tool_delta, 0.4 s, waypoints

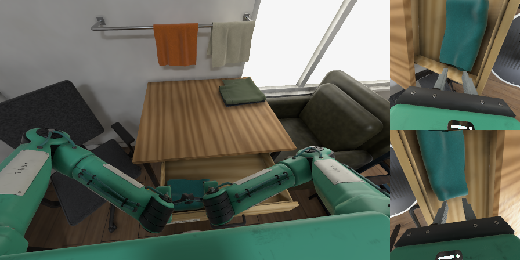R 54 637 211, -5 89 46, -9 -46 88, 36. L -108 639 193, -3 89 45, 8 45 -89, 37. Base. Head -6 49. Camera 1442, 0 75 66, 100 0 0

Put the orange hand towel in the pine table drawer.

R488528467500500500499 L489473466500500500499
